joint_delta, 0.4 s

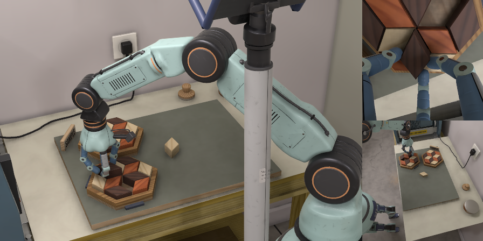R joints -51 44 74 -9 58 -71, 383 460 84, 2 -4 -100, -60 80 -5, 31, tips 0 -41 147, 11 9 145, -12 9 145. Torso joints 289. Base. Camera -928 630 1111, 80 -24 -55, -30 -96 -1

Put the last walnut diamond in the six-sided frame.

R501507503499490501485t500507499i497496498m503495498 B500500500
